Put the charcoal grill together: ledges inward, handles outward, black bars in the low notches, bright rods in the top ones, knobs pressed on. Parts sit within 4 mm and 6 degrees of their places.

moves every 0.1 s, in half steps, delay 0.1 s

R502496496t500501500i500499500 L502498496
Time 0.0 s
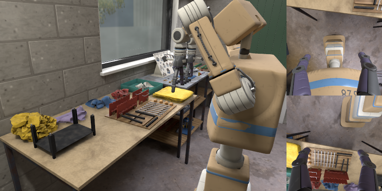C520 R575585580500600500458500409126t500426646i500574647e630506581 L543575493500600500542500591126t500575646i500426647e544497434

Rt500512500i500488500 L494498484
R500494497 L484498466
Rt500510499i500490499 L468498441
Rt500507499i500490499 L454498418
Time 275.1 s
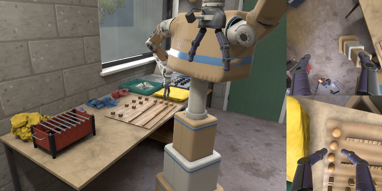C520 R549652660500600500457500410036t500473646i500526647e518539647 L550529407500600500453500588126t500575646i500426647e604459408

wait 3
R500498500
hold
hold
R502498498
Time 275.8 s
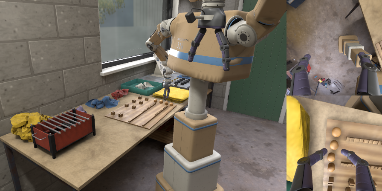C520 R549652660500600500457500410036t500473646i500526647e518539647 L550529407500600500453500588126t500575646i500426647e604459408

hold
R504508499
R506526499
R506538499500502500500
R504538499
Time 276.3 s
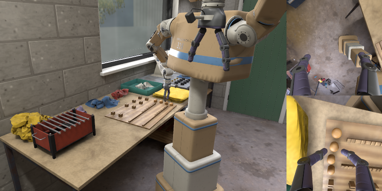C520 R550657660500600500457500410036t500473646i500526647e521543646 L550529407500600500453500588126t500575646i500426647e604459408

R504528499
R502512500
R500502500
hold
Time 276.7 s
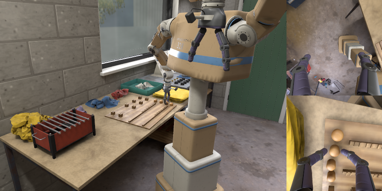C520 R550661660500600500457500410036t500473646i500526647e522546645 L550529407500600500453500588126t500575646i500426647e604459408

hold
R502500498t500505500i500494500
R500500498
R500500498t500505500i500494500
Rt500504499i500494498
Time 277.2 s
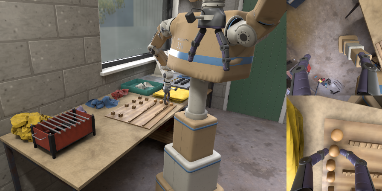C520 R550662659500600500457500410027t500477646i500522647e522546645 L550529407500600500453500588126t500575646i500426647e604459408

Rt500519493i500473488
R502494498t500532484i500456473
R502478498t500535480i500452468
R502460500t500534481i500453469
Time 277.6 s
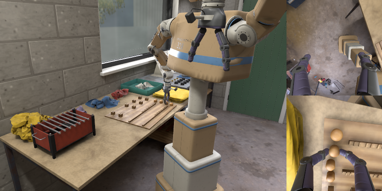C520 R550660659500600500457500410022t500480645i500520646e522545645 L550529407500600500453500588126t500575646i500426647e604459408

R502450502t500532483i500454471
R502450500i500455471
R502468498t500531483
hold
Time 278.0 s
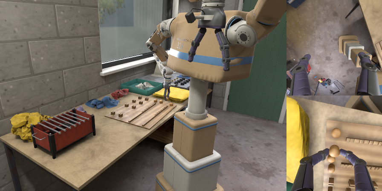C520 R549652659500600500457500410022t500481645i500520646e518538648 L550529407500600500453500588126t500575646i500426647e604459408

hold
Ri500454471
R502498500
B504501503
B511502509
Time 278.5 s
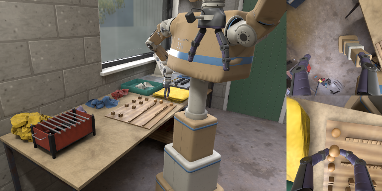C520 R549652659500600500457500410022t500481645i500520646e518538647 L550529407500600500452500588126t500575646i500426647e604459408

B520504515
B527506521
B535508526
B540510531
